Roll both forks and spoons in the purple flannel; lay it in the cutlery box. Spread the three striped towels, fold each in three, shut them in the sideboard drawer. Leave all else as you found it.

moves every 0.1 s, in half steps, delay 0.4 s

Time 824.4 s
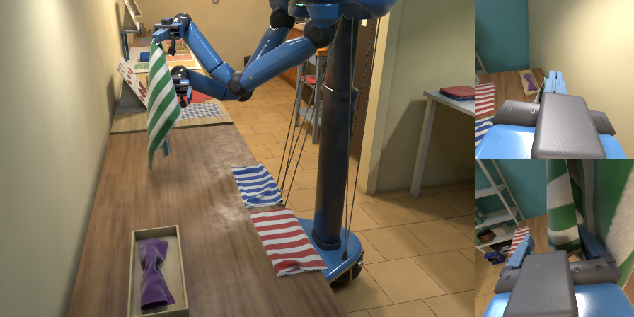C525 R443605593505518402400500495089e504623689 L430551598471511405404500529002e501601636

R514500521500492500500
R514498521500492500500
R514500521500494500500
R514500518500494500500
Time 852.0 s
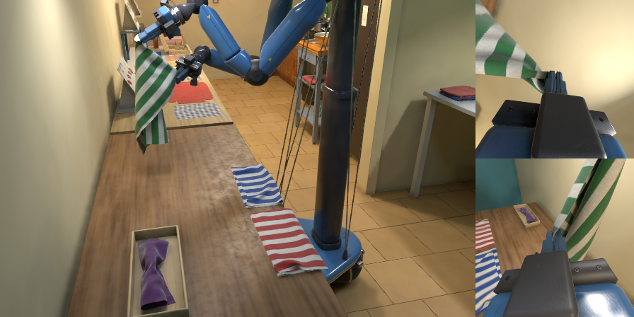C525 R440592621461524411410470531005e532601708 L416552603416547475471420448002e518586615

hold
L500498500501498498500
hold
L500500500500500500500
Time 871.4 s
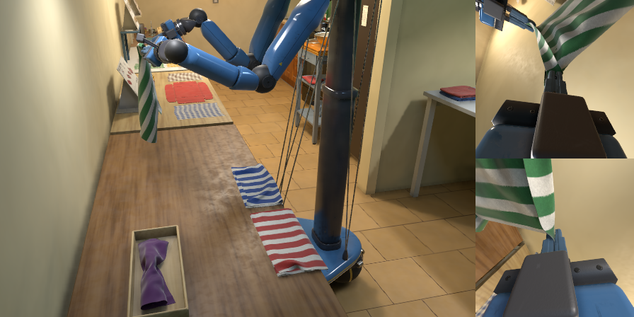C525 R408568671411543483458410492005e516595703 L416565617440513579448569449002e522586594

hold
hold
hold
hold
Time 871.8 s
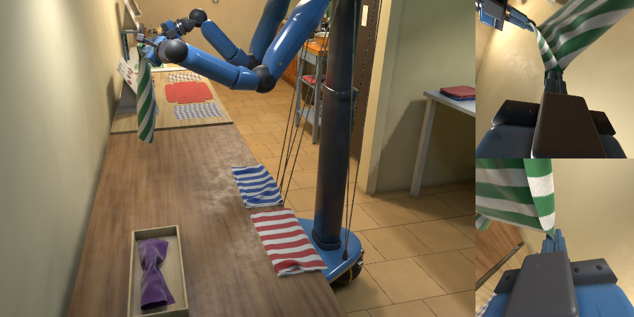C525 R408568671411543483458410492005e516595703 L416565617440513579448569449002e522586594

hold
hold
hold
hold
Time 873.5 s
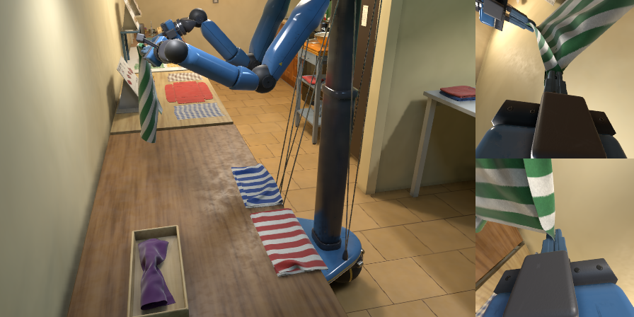C525 R408568671411543483458410492005e516595703 L416565617440513579448569449002e522586594

hold
hold
hold
hold
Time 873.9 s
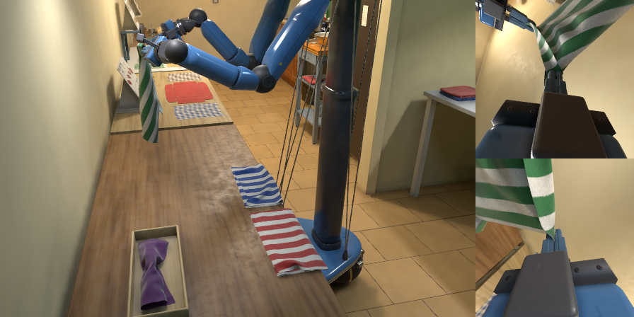C525 R408568671411543483458410492005e516595703 L416565617440513579448569449002e522586594

hold
hold
hold
hold
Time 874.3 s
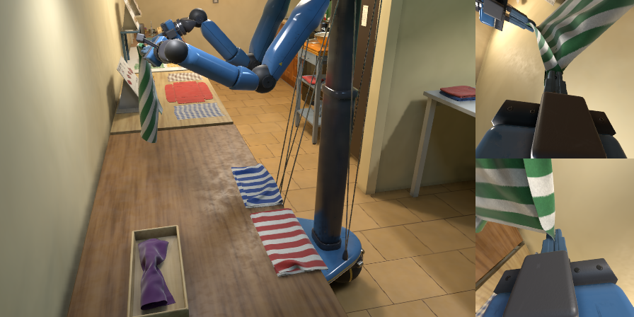C525 R408568671411543483458410492005e516595703 L416565617440513579448569449002e522586594

hold
hold
hold
hold
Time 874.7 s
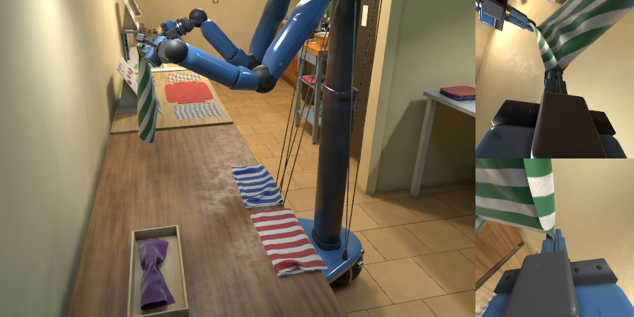C525 R408568671411543483458410492005e516595703 L416565617440513579448569449002e522586594

hold
hold
hold
hold
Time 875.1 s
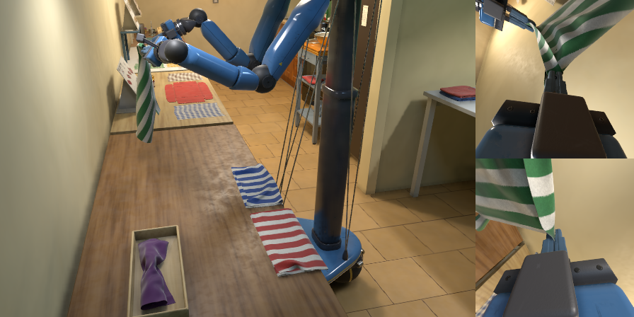C525 R408568671411543483458410492005e516595703 L416565617440513579448569449002e522586594

hold
hold
hold
hold
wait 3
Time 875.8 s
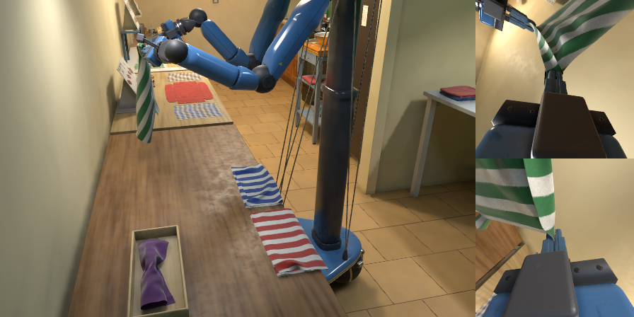C525 R408568671411543483458410492005e516595703 L416565617440513579448569449002e522586594

hold
hold
hold
hold
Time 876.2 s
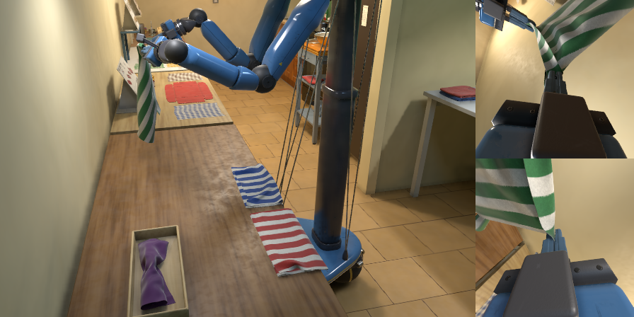C525 R408568671411543483458410492005e516595703 L416565617440513579448569449002e522586594

hold
hold
hold
hold
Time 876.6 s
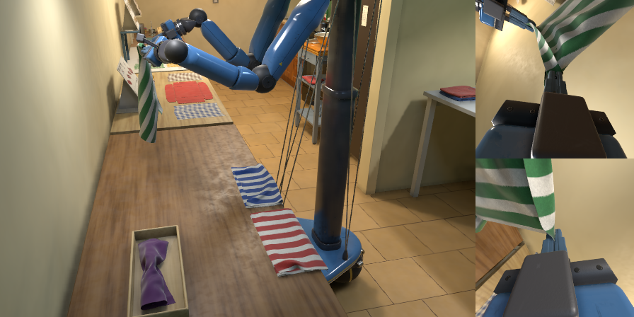C525 R408568671411543483458410492005e516595703 L416565617440513579448569449002e522586594

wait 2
B494498500
B482494500
B469490500
B458487500
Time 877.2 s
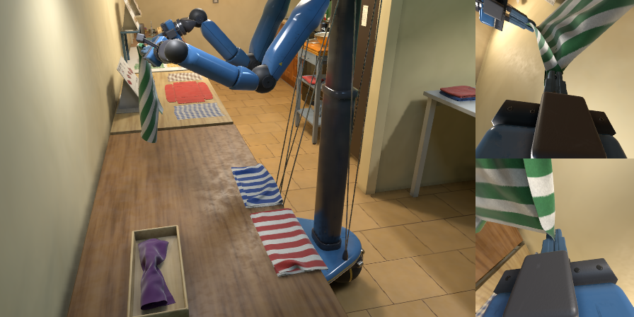C525 R408568671411543483458410492005e516595703 L416565617440513579448569449002e522586594

B449484500
B445482500
B445482501
B448484501
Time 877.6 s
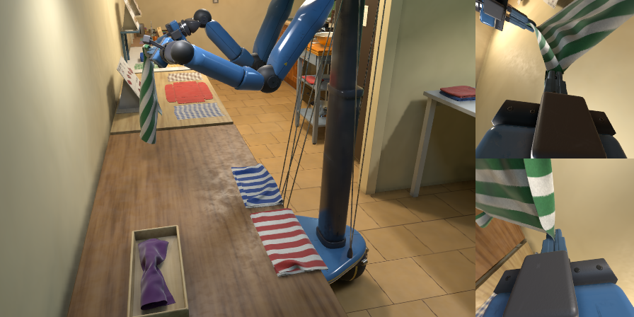C525 R414569675411543483457410492005e522595707 L423566621440513579449570450002e528586598

B453486500
B463488500
B475491500
B488496500
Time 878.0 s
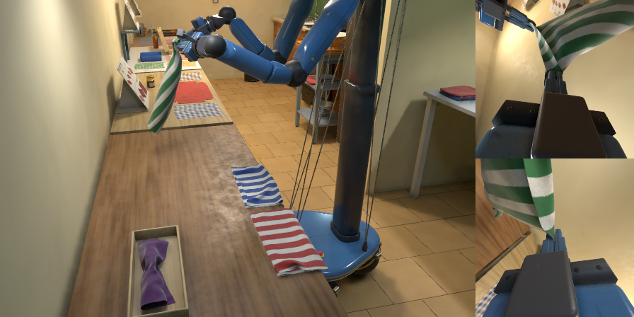C525 R443567691411542483458409492005e550595722 L451564636440513579448569449002e556587613

hold
hold
hold
R498500499
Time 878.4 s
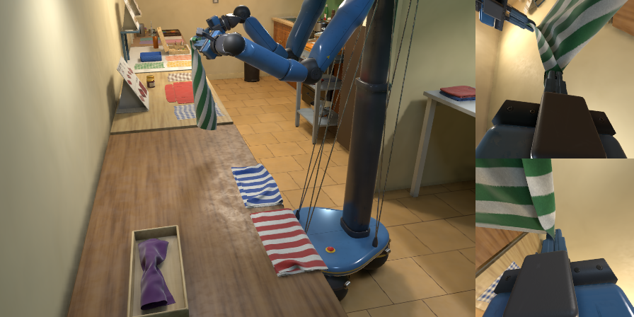C525 R454567696411542483459409492005e560595728 L462564642440513579448569449002e566587619

hold
hold
hold
hold
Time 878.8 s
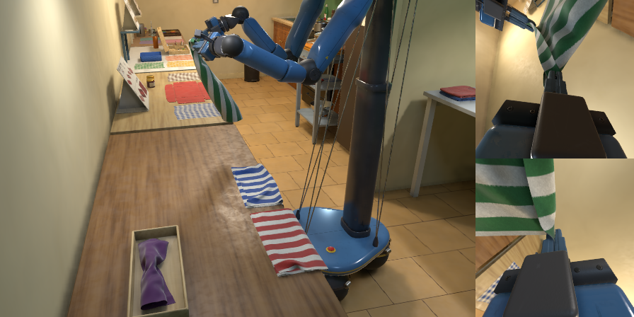C525 R451568695411543483458410492005e560595728 L460565641440513579449569450002e566587619

hold
hold
hold
hold
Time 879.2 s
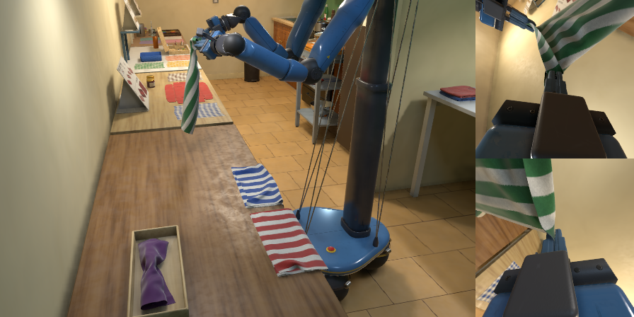C525 R453567696411542483458409492005e560595728 L461564642440513579448569449002e567586619

hold
hold
hold
hold
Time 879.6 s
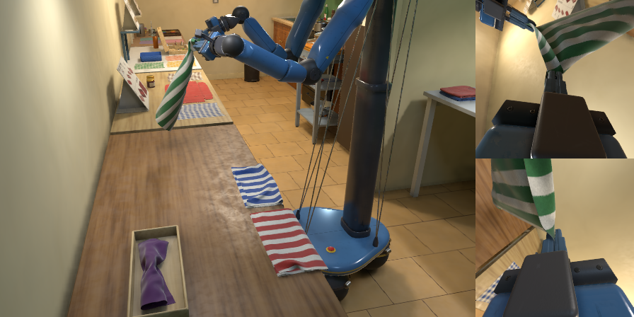C525 R452568696411543483458410492005e560595728 L460565641440513579448569449002e566587619

hold
hold
hold
hold
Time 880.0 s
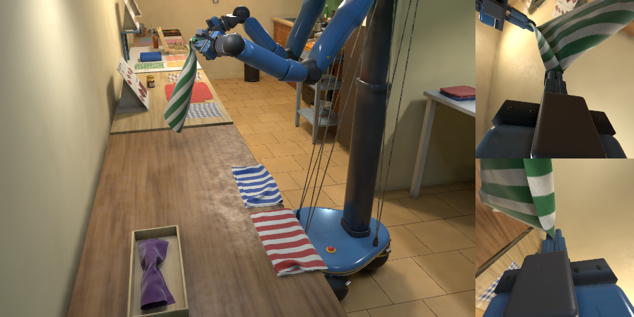C525 R453568696411543483458410492005e560595728 L461565642440513579448569449002e567586619

hold
hold
hold
hold
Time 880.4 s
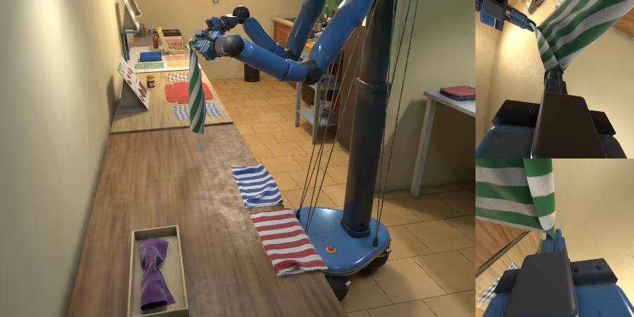C525 R452568696411543483458410492005e560595728 L461565642440513579448569449002e566587619

hold
hold
hold
hold
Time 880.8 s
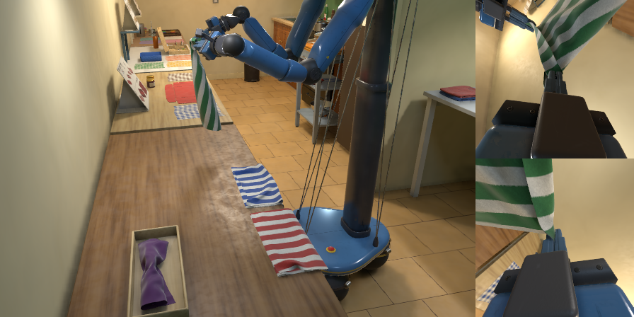C525 R452568696411542483458409492005e560595728 L461565642440513579448569449002e567586619

hold
hold
hold
hold
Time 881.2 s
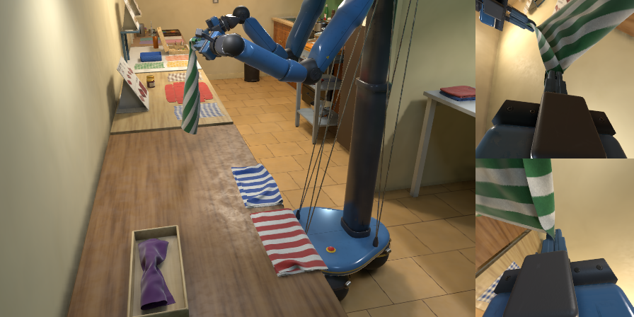C525 R452568696411543483458410492005e560595728 L461565642440513579448569449002e566586619

hold
hold
hold
hold
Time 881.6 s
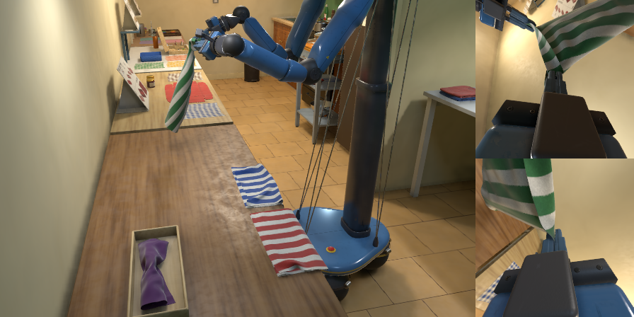C525 R452568696411543483458410492005e560595728 L461565642440513579448569449002e567586619

hold
hold
hold
hold
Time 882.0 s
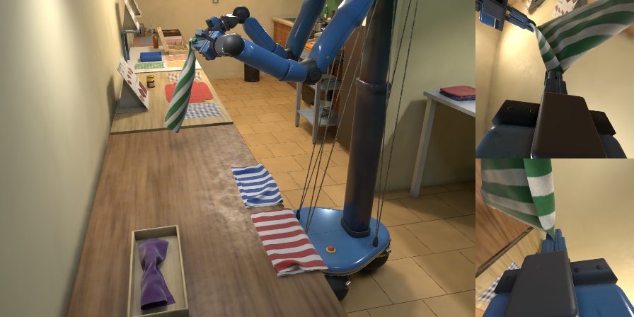C525 R452568696411543483458410492005e560595728 L461565642440513579448569449002e567586619

hold
hold
hold
hold
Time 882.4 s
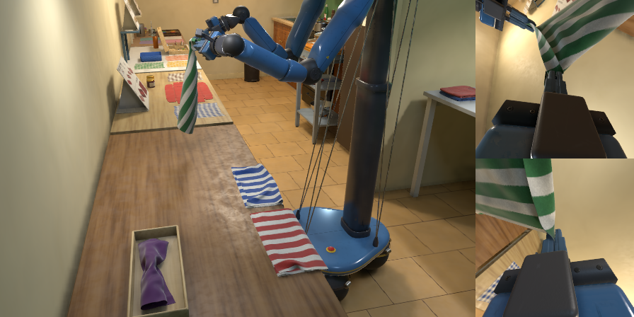C525 R452568696411543483458410492005e560595728 L461565642440513579448569449002e567586619

hold
hold
hold
hold
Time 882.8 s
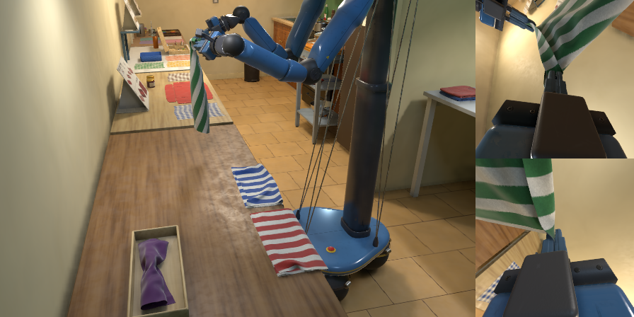C525 R452568696411543483458410492005e560595728 L461565642440513579448569449002e567586619

hold
hold
hold
hold
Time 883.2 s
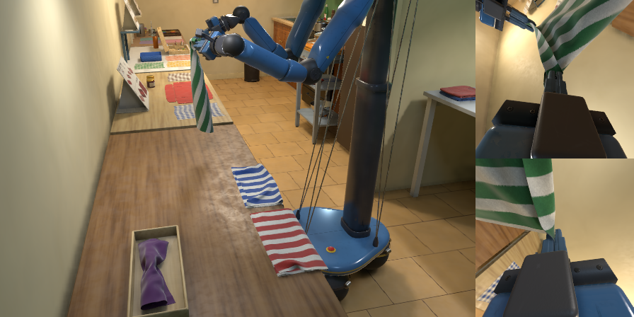C525 R452568696411543483458410492005e560595728 L461565642440513579448569449002e567586619

hold
hold
hold
hold
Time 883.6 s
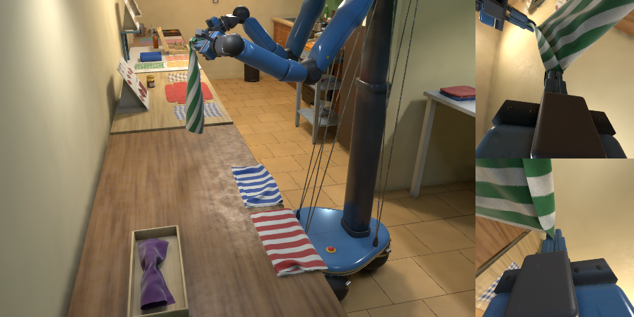C525 R452568696411543483458410492005e560595728 L461565642440513579448569449002e567586619

hold
hold
hold
hold
